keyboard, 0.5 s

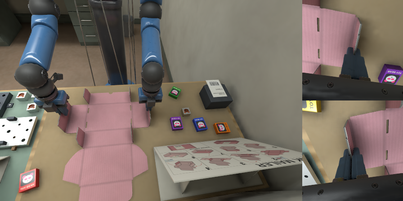R -335 566 303, 0 100 0, 99 0 12, 6. L 35 565 345, 1 100 0, 99 -1 12, 2. Base. Camera 623, 7 83 56, 100 -8 0

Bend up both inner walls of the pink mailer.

R> d6 r27 w1 x6 L> a6 r29 s1 x2
